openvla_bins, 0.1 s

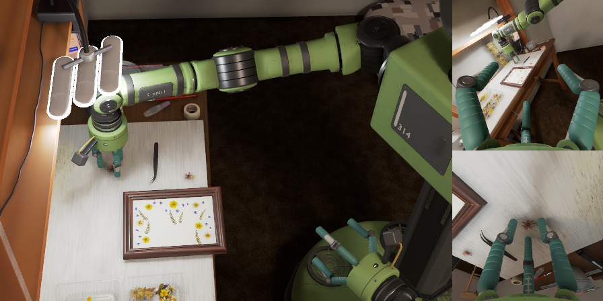R -259 30 1652, -5 63 77, -100 -6 -1, 41. L 190 162 1366, -62 -58 53, 79 -47 40, 102. Camera 1346, 2 -63 -78

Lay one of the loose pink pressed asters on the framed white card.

128 129 129 128 128 128 104 128 128 128 128 128 128 255
